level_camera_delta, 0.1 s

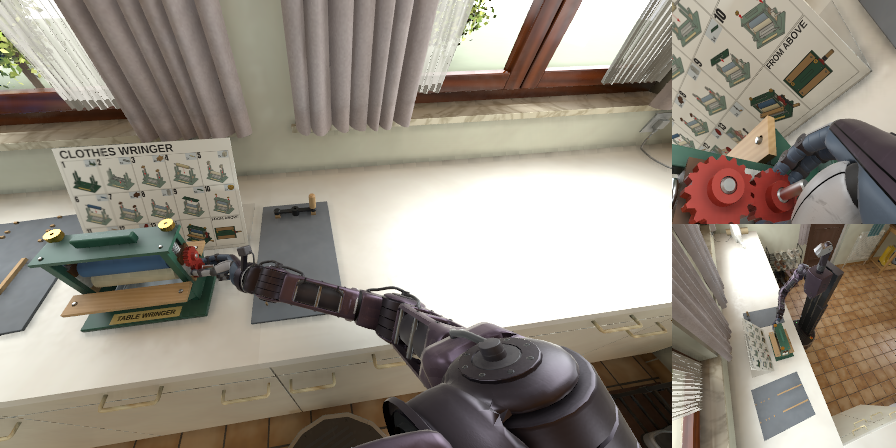R -317 480 319, -99 -1 -15, -14 50 85, 33, tips 13 17 104, 20 63 105, 5 63 105, -9 36 47, -18 35 43. Base. Head -28 46. Camera 564, 0 72 69, 100 0 0

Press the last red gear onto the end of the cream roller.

R501500500500500500504t500497500i499503500m500503500r500500500l500500500 B500500500
